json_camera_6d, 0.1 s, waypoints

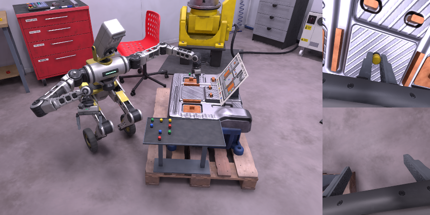R -413 112 1408, 4 99 14, -100 5 -7, 110. L 300 -216 1987, 14 82 55, -3 56 -83, 17. Base. Camera 1505, -1 -82 -57
{"right": {"position": [-0.413, 0.112, 1.408], "rotation": [0.080, 0.135, -0.988, -0.996, 0.055, -0.073], "gripper": 0.110}, "left": {"position": [0.300, -0.216, 1.987], "rotation": [0.989, -0.098, -0.109, -0.035, 0.564, -0.825], "gripper": 0.017}, "base": [0.000, 0.000, 0.000]}

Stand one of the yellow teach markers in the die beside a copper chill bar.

{"right": {"position": [-0.413, 0.112, 1.408], "rotation": [0.080, 0.134, -0.988, -0.996, 0.056, -0.073], "gripper": 0.110}, "left": {"position": [0.326, -0.233, 2.024], "rotation": [0.989, -0.106, -0.105, -0.026, 0.567, -0.823], "gripper": 0.000}, "base": [0.000, 0.000, 0.000]}
